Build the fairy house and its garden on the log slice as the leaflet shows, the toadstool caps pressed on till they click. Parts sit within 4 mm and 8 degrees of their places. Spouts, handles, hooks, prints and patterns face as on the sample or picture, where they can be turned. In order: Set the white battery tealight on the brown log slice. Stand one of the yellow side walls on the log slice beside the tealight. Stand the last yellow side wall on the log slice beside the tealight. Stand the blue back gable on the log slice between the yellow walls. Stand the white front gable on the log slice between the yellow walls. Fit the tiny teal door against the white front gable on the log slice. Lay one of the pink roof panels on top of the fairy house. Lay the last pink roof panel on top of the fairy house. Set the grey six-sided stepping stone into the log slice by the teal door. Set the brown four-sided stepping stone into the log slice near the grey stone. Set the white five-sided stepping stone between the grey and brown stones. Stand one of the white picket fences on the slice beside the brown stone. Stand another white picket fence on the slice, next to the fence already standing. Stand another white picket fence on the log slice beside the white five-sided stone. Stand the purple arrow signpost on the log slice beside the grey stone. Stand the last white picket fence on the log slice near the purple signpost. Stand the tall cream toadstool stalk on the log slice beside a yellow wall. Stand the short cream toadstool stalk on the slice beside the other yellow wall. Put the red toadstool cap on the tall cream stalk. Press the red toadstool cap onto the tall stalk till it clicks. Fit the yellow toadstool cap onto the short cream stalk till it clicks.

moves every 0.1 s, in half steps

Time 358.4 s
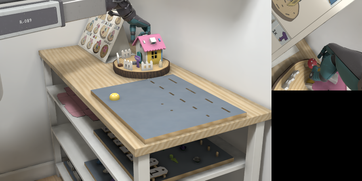C521 R496604668508599489576501565012t517526604i517570605m506536586r491532578l482532570e456553634

Rt500502500i501495500
R502502500t500502500i500495499
R502502500t500503500i501495499
R502502498t500503500i501495499
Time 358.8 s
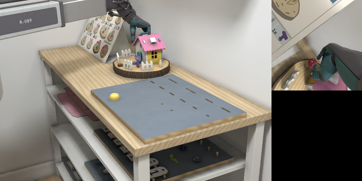C521 R496605668508599489576501565007t517528604i518564605m506536586r492532578l482532570e456554634

R502502498502500500500t500503500i501495499
R502502500t500503500i500495499
R502502500t500503500i500496499
R502504498t500504500i500496499
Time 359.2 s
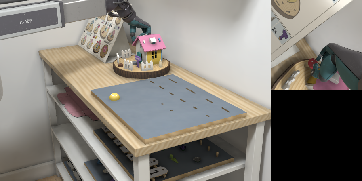C521 R496605668508599490576500565000t517532604i519558604m506536586r492532578l482532570e456554634

R502506498t500504500i500496499
R502508500t500504500i500496499
R502510500t500504500i500497500
R502514498t500504500
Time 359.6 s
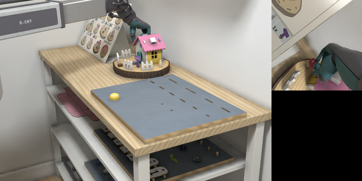C521 R496606668508599490576500565000t517537603i520554602m506536586r492532578l482532570e456555634

R502518498
R502518498t501503501i500499500
R502518498t501504501
hold
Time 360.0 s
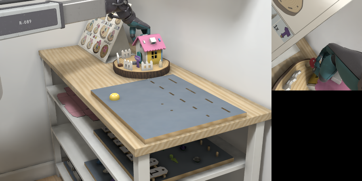C521 R496607668509599491576500565000t517541602i520553601m506536586r492532578l482532570e456556634

hold
Rt501502502
R504512497t501497502i499505503
R504494497t501492503i498510504
R502468498t501487504i497515505
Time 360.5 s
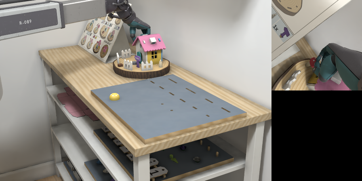C521 R496606668508599490576500565000t517539603i519556602m506537586r492532578l482532570e456555634

R502432500t501487501i497518504
R501408496t500490501i499511501
R503416471500498502500t498491500i499507500
R504436444500494502500t498491501i499506499
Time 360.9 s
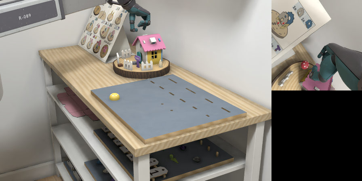C521 R496589665508599490576500565016t517524605i517573606m506537587r492532578l482532570e456541631

R505468420500486502500
R504498402499480504500
R500512394499476506500
R498516394501474506500
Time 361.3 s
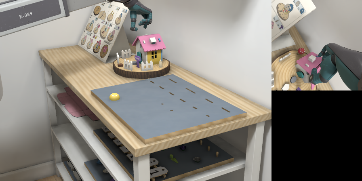C521 R497586648507599491568502574024t516518606i516578605m506537587r492532578l482532570e458538611

R495520397501472506500
R493522398501472506500
R489524398501474506500
R487526399501474506500
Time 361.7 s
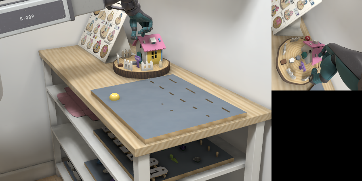C521 R494591623504600494548503588024t516518606i516578605m506537587r492532578l482532570e460542588

R485526401501474504500
R481526400500472502500
R477526401500474502500
R478528402500476502500
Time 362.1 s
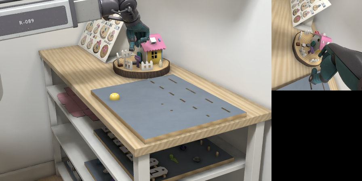C521 R490597601504600497529502596024t516518606i516578605m506537587r492532578l482532570e460547567

R476528403500476502500
R474528403500476500500
R472530404500476498500
R470530406500478498500
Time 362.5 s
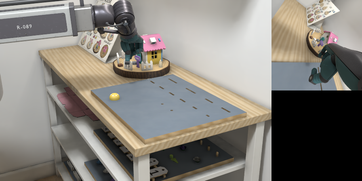C521 R484603579505600500511500599024t516518606i516578605m506537587r492532578l482532570e457553548

R468532406498478498500
R466534407496476501500
R468534406497474507500
R471536412498472513500
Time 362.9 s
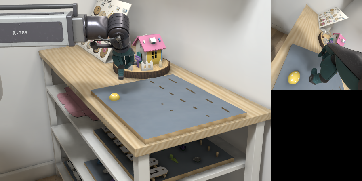C521 R476609559505600501493499600024t516518606i516578605m506537587r492532578l482532570e454558531

R476540429499478514500
R485542452499486514500
R494534477498492509500
R499524492
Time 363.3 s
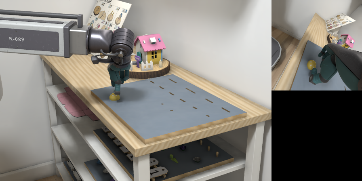C521 R472617548497600502481497598024t516518606i516578605m506537587r492532578l482532570e457566522

R502512500
R502504502
hold
hold
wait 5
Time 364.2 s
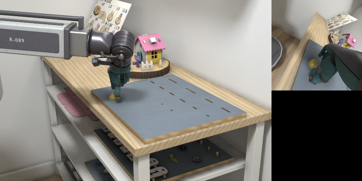C521 R472619547497600501481498598024t516518606i516578605m506537587r492532578l482532570e458567523

hold
hold
R500510502
R500520502
R502522502
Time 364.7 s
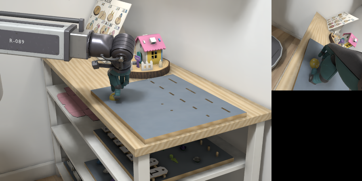C521 R471622548497600501481498598024t516518606i516578605m506537587r492532578l482532570e458568523

R502520500
R502514500
R500508502
R500504502
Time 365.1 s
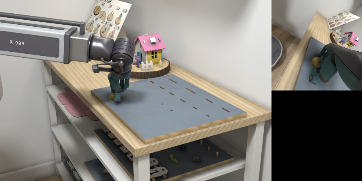C521 R471624548497600501481498598024t516518606i516578605m506537587r492532578l482532570e458571523

hold
R502502500
hold
Rt501501500i500498500
Rt501504498i501495500
hold
Rt501504498i501495500
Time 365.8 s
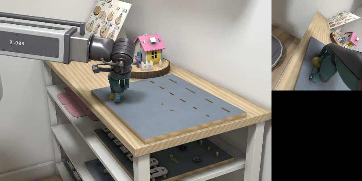C521 R472625547497600501481498598020t517521605i517575605m506537587r492532578l482532570e458571523

Rt501505499i501495500
Ri500495500
Rt500501500i500499499
Rt500503499i500496498m500499499r500499498l501500499
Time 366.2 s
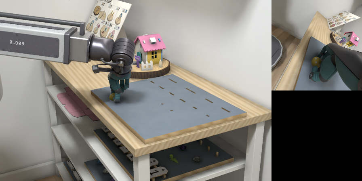C521 R472625548497600501481498598015t517524604i517571606m506537587r492532578l482532570e458571523

Rt500507498i501492496m500498496r500499496l501499496
Rt501510497i502490496l502499496
Rm500498496r500499496l502499496
Rt501510497i502490496m500498496r500499496l502500496
